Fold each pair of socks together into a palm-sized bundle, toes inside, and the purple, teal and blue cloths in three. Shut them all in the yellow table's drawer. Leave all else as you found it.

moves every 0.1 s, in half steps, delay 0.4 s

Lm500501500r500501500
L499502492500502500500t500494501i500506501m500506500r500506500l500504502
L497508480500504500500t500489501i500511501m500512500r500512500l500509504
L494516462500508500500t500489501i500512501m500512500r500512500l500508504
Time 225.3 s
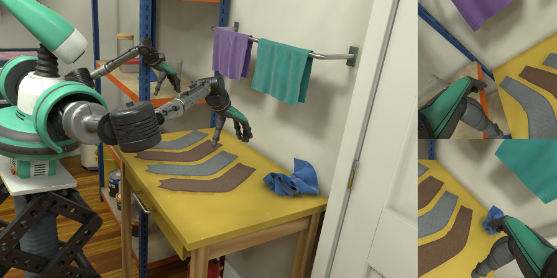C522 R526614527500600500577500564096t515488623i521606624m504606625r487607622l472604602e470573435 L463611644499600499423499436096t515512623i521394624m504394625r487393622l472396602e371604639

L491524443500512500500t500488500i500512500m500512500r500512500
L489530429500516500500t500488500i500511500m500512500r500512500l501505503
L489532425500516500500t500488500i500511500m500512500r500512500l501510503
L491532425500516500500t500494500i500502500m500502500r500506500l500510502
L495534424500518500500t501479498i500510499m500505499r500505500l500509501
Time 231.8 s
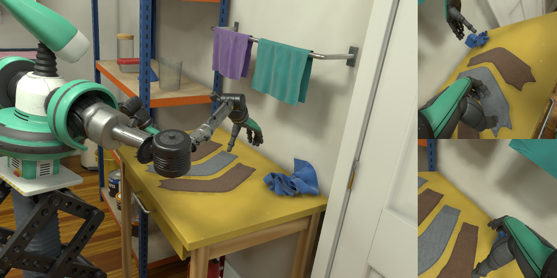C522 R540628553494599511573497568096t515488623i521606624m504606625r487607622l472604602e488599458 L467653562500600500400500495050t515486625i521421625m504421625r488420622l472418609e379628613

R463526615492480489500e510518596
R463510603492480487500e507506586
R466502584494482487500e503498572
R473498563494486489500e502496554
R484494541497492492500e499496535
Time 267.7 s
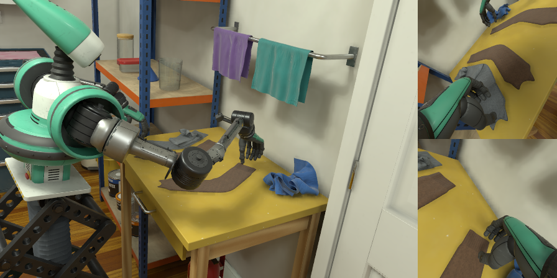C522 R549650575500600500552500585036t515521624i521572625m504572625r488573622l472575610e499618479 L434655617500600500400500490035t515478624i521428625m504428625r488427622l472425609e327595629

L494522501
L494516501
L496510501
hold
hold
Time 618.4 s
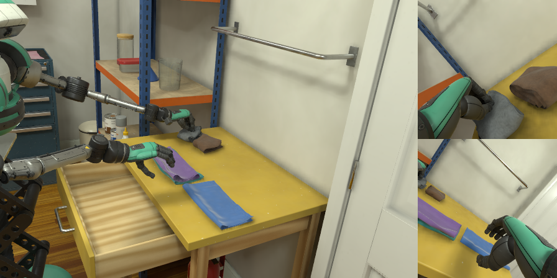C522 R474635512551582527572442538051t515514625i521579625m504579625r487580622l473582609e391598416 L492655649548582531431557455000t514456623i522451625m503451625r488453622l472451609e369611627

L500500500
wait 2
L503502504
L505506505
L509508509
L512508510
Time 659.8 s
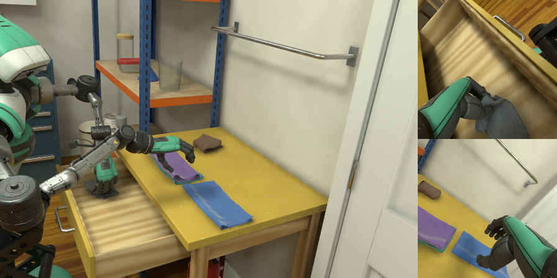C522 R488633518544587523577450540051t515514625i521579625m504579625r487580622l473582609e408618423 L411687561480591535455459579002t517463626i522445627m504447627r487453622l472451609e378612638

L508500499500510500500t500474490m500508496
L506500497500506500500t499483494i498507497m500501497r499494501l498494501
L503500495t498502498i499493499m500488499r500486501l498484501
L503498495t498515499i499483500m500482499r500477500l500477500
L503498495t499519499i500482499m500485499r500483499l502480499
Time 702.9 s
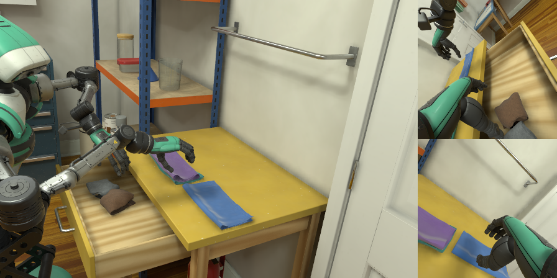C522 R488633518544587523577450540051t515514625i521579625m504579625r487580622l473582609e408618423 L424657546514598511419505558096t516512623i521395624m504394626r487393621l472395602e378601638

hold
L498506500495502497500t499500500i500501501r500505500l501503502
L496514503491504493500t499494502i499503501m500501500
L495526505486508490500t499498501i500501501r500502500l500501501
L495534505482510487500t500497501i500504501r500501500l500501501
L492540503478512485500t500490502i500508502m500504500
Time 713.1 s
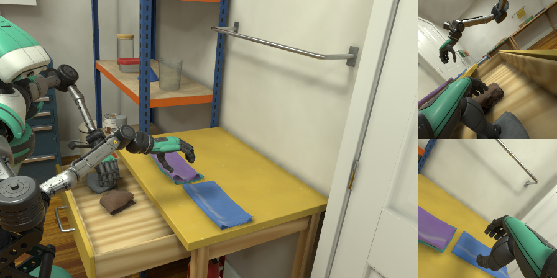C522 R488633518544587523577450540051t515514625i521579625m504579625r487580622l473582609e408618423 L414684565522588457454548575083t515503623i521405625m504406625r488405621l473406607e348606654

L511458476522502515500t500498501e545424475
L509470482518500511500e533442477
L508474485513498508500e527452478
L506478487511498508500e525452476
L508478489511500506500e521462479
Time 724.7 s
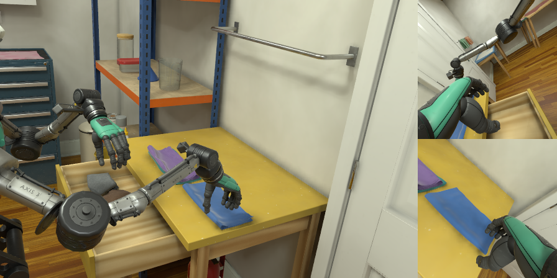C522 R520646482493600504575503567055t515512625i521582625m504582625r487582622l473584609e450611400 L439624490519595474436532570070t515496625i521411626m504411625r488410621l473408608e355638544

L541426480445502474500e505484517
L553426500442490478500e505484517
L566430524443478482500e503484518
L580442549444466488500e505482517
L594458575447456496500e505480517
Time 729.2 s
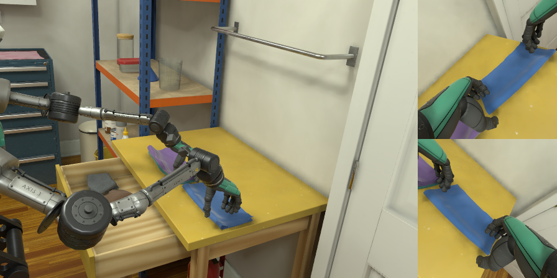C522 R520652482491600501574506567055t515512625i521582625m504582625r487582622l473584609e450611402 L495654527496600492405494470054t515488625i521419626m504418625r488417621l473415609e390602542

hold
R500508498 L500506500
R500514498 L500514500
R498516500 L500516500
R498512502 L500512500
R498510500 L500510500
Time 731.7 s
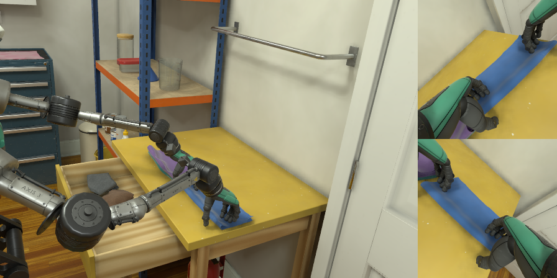C522 R520658482491600501574506567056t515512625i521582625m504584625r487583622l473584609e449614404 L494661526496600492405494469054t515488625i521419626m504418625r488417621l473415609e390605540

hold
R498504498
Rm500498500 Lm501500501
hold
R496504499m500498500 L498500498
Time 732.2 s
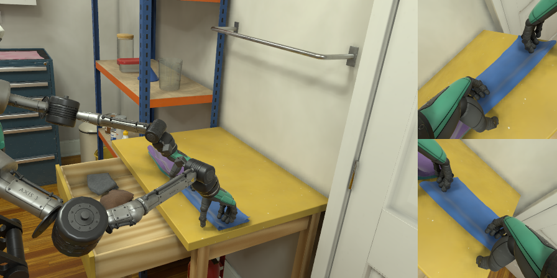C522 R518658481491600501574506566056t515512625i521582625m504583625r487583622l473584609e449614401 L492661525496600492405494469054t515488625i521419626m503418625r488417621l473415609e388606543

R491504495 L493502495
R487504492 L489502492m500500499
R484504488m499498501 L484502490
R480504489 L480502489
R478504487 L478500489
R476504485e496498470 L478500489
R473504484m500499500 L478500485
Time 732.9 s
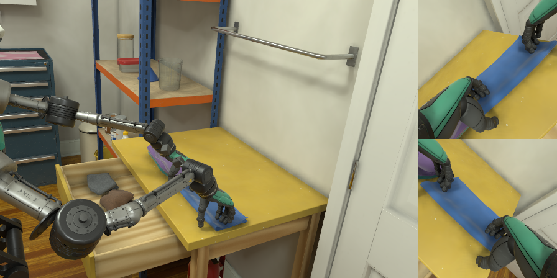C522 R516658480491600501574506566055t515512625i521582625m504582625r487583622l473584609e448615399 L490661524496600492405494469054t515488625i521419626m504418625r488417621l473415609e387607544

R473504484 L476500485
R474504486 L476500485e486500514
R474504486m501500500 L476500485m500500501
R473502484 L476500485
R473502484 L474502486
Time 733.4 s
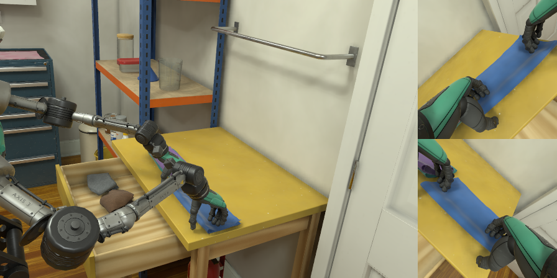C522 R511658477491600501574506566055t515512625i521582625m503581626r487583622l473584609e447615392 L485661521496600492405494469054t515488625i521419626m504418625r488417621l473415609e383609547

R474502486 L474502486m500501500
R476502485 L476502485
R476502485 L476502487
R473502484 L476502485
R474502486 L476502485
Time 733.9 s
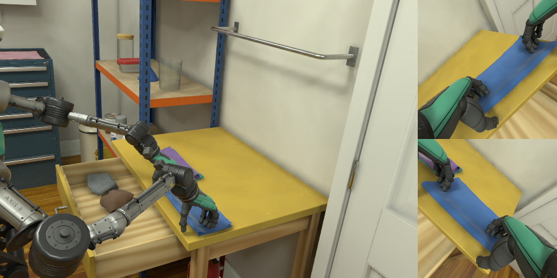C522 R503659473491600501574506566055t515512625i521582625m504581625r487583622l473584609e444615386 L478660517496600492405494469055t515488625i521419626m504417626r488417621l473415609e380610551

R478502487 L478502487
R480502489m499500500 L480502487
R482502489 L482502489
R484502490 L485502492m499501500
R489502492 L487502494
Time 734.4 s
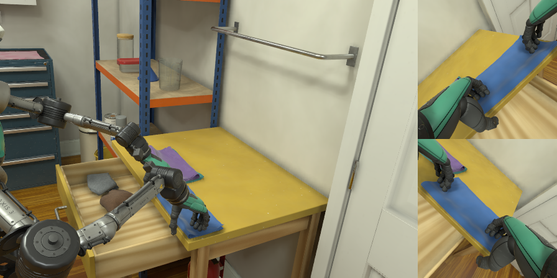C522 R497659469491600501574507566055t515512625i521582625m504581625r487583622l473584609e442614379 L472660513496600492405494469054t515488625i521419626m504418625r488417621l473415609e376612553

hold
Lm500501500
hold
Rm501500500
hold
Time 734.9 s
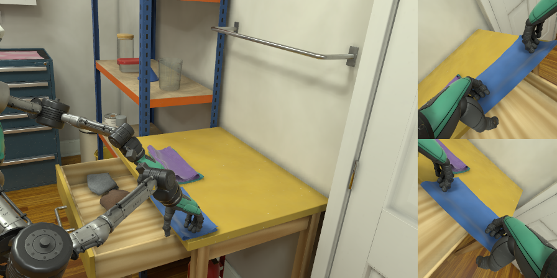C522 R493659467491600501574507566055t515512625i521582625m503582625r487583622l473584609e440613375 L468660511496600492405494469054t515488625i521419626m504418625r488417621l473415609e374613555

R498502500
R496502499502500500500 L498502498
R489504496502500498500 L491502495500500498500m501501500
R487504492505500495500 L487504492501500494500e489500510
R484506490507500493500 L485506492502500490500
R486506488511500490500 L485506494506500487500
R486508490510500488500m500499501 L487506492506500485500
R489508492512502486500 L489508494506500483500
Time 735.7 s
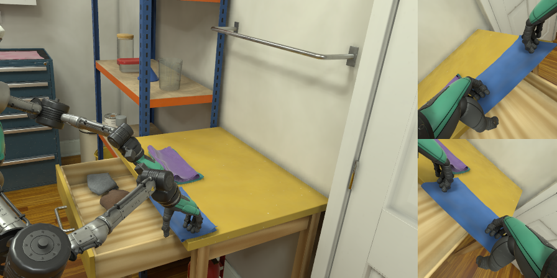C522 R492659467491600502575505566055t515512625i521582625m504582625r487583622l473584609e439613374 L467661511497600492405495469054t515488625i521419626m504418625r488417621l473415609e373613555

R491508493512500486500 L491508495505500481500
R493506495514500486500 L493506497505500481500
R495502497516500483500m499498500 L496502499507500479500
R498502498517500481500 L498500498507500477500m499500501
R500502500517500479500 L500502500508500472500
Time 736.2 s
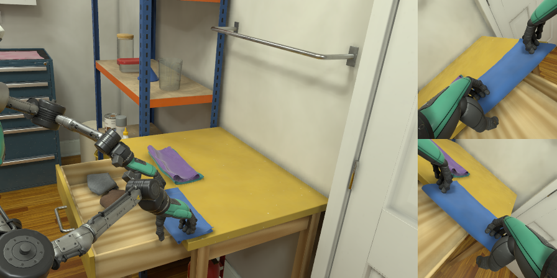C522 R489660465501599511575492566056t515512625i521582625m504583625r487583622l473584609e435610366 L464662509509599496405508469054t515488625i521419626m504418625r488417621l473415609e369615557

R500506500519500479500 L502506502510500470500m500499500
R500510500521500477500 L502510500509500468500e480520499
R498512500522500474500m501500500 L500512500509500468500
R498512500524500474500 L498512500509500468500
R498510500522500474500 L500510502509500468500
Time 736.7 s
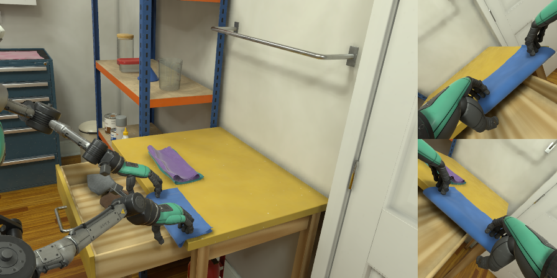C522 R489661465517595524572471563055t515512625i521582625m503581626r487583622l473584609e429610360 L464662509529596502409529470054t515488625i521419626m504418626r488417621l473415609e363619558

R500512500522500474500 L500512500511500468500
R502514500521500477500 L500512500509500468500
R502514498519502477500 L500512500510500470500
R502512500517502479500 L502512502508500474500e496514486
R500512500516500483500 L502510500507500479500
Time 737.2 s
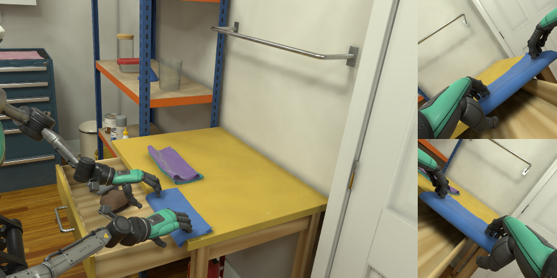C522 R490663466535584541563447556055t515512625i521582625m504581626r487583622l473584609e416622358 L465664509553585509419553474054t515488625i521419626m504418625r488417621l473415609e357625557

R500508502510500488500 L502506500504500485500
hold
hold
hold
hold
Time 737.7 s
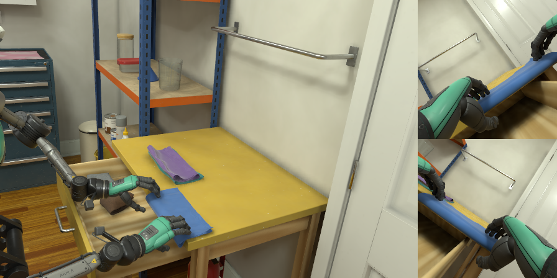C522 R491665466551566555550425544055t515512625i521582625m504581626r487583622l473584609e395640369 L466667510573566516437575480054t515488625i521419626m504418625r488417621l473415609e355630553

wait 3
R505496505 L506496501
R507496509r500499500 L512494502m500501500r500501500l500501500
R512496510t500501500 L515494504
R513496508t500502500i500498500m500498500r500497500l500498500 L515494506t500498500i500502500m500503500r500503500l500502500
R513494508t500503500 L513494508t500495500m500501500r500502500l500502500
R511494506t500509499i500495500m500497499r500496500l500496500 L511494506t500498500m500502500
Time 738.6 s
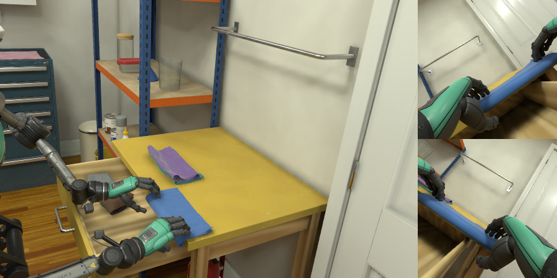C522 R491665467552564556548423543055t515512625i521582625m504581626r487583622l473584609e394642372 L466667509575564517439577480054t515488625i521419626m504418625r488417621l473415609e355631553

R507494503t500504500m500497500 L507492505t500498500i500502500r500503500l500503500
R504492501t500504500m500497500r500495500l500495500 L503492504t500493499i500505500m500503500r500507500l500507500
R502492500i500498500r500498500l500499500 L500492502t500496500m500505500r500504500l500504500
R500492498t500502500r500495500l500495500 L498494500t500496500i500503500m500502500r500505500l500505500
R500494498t500508498i500495499m500498499r500495500l500495500 L498494500t500491498i500506499m500504499r500505500l500504500
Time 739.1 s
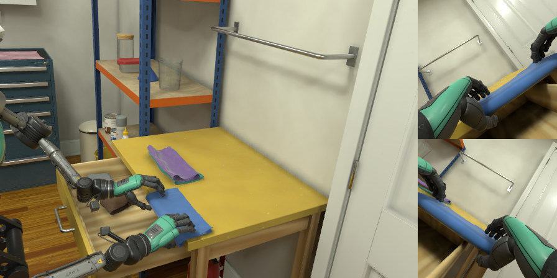C522 R494664469552564556548423543049t515515625i521579625m504579625r487580622l473582609e397642373 L470666511575564517439577480049t515485625i521421626m504420625r488420621l473418609e357630552

R500494498t500504500i500495500m500495500r500495500l500496500 L498496500t500497500i501505500m500504500
R498494500t500504500i500495500r500497500l500496500 L498494498t500497500i501505500m500505500l500503500
R498494498m500496501 L498494498m500504500
Ri500499500m499500500r500496500l500495500 Lt500497500i500502500m499500500r500504500l500505500
Rt500508498i500496499m500498499r500496500l500496500 Lt500490498i499505499m500502500r500505500l500505500
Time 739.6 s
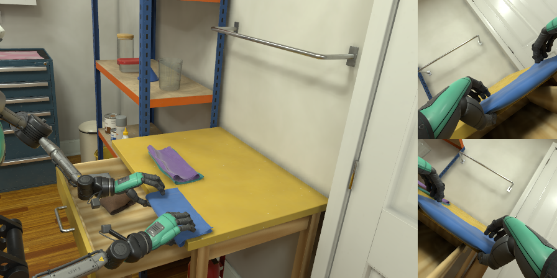C522 R495663469552564556548423543040t515520624i521575625m504576625r488573622l473575609e399641372 L470664511575564517439577480039t515479624i520426626m504424625r488427621l473425609e357630553

Rt500502500i500499500r500497500l500498500 Lt500499500i500502500m500501500r500502500l500502500
Rt500508498i500496499m500496499r500497500l500498500 Lt500502500i500499500m500502500r500497500l500497500
Rt500496501i500501501m500499501r500503500l500503500 Lt500505501
hold
Li500499500
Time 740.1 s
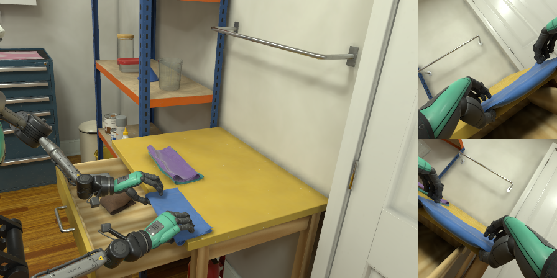C522 R495662468552564556548423543031t515525624i521570625m504572625r488568622l473569609e399641372 L470663511575564517439577480028t515473624i521432625m504429625r488433621l473431609e356630553

hold
hold
R498498498t500501500i500498500m500499500r500495500l499496500 L496498501t500499500r500504500l500504500
Rt500506499i500496499m500498499r500493500l499493500 L496496499t500494499i500503500m500501500r500506500l500506500
R497496496t500502500i500497500m500497500r500498500l500499500 L496496499t500498500i500502500m500502500r500501500l500502500
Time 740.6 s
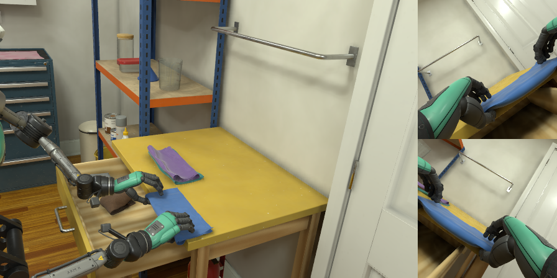C522 R495662469552564556548423543030t515525624i521569626m504570626r488570622l473572609e399641372 L470663511575564517439577480030t515476624i521431625m504431625r488430621l473428609e356630553

R497496496t500504500i500494500m500494500r500495500l500496500 L496496499t500496500i500505500m500505500r500504500l500505500
R498496498t500503500l500497500 Lt500497500i500505500r500504500
R498496498i500494500m500494500r500494500l500495500 L496496499t500496500i500505500m500505500l500505500
R495498497t500504500i500494500m500494500r500494500l500494500 L496498499t500496500i500505500m500505500r500505500l500505500
R495500495i500494500m500494500r500494500l500494500 L494500499t500497500i500505500m500505500r500505500l500505500
R495498497t500503501i500494500m500494500r500494500l500494500 L496498499t500496500i500505500m500505500r500505500l500505500
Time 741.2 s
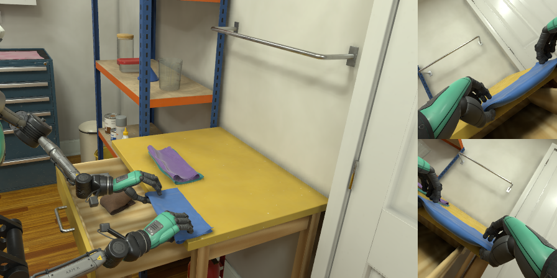C522 R494661468552564556548423543021t515528624i521564626m504565626r487564622l472567609e398641371 L469663511575564517439577480023t515472624i521434625m504434625r488434622l473434609e356630554

Rt499504500i500493499m500494499r500494499l500494500 L498496498t500496500i500505500m500505500r500505500l500506500
R500496500t499505500i500493499m500494499r500494499l500494500 L500496500t500496500i500506500m500505500r500505500l500506500
Rt500506500i500494499m500494500r500494500l500494500 L500496500t499496500i500506500m500505500r500505500l500506500
Rt500507500i500494499r500495500l500494500 Lt499496500i500506500m500505500r500505500l500506500
R500498500t500509499m500494500 Lt500495500i500507499m500505500r500505500l500505500
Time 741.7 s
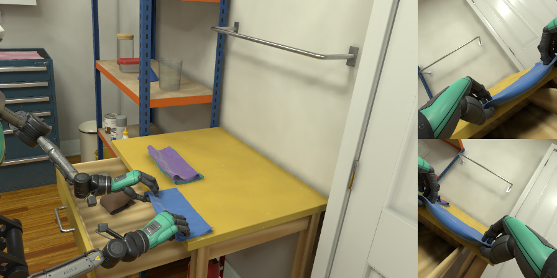C522 R493661467552564556548423543008t516533625i521555626m504556626r487555622l472558609e397640370 L468662511575564517439577480010t515467624i521442626m504441625r488442622l472441609e355630554

Rt501510497m500497498 Lt500493499i500507498m500506499r500505500
Rt501519494i498490497m500494497 Lt500495499m500506499r500504500
Rt502527491i498487495m501492496 Lt500490497i499505498m500503498
Rt502527490i498486494m501491496 Lt501482495i498509497m501505498
Lt502474491i498512495m501506497
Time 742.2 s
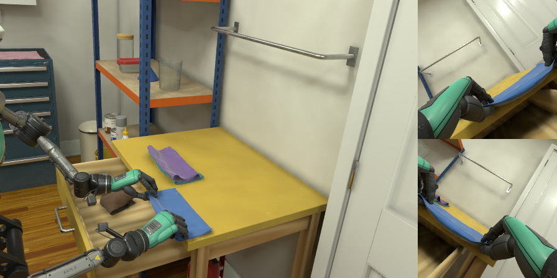C522 R493660467552564556548423543003t515534626i522552626m504552627r487548622l472550610e398640370 L468662511575564517439577480003t515465625i522448626m504447626r488449622l472450610e355630554

Lt502473490i498513495m501507497
Rt502526490
hold
hold
R500494500498500502500 L500496502500500502500
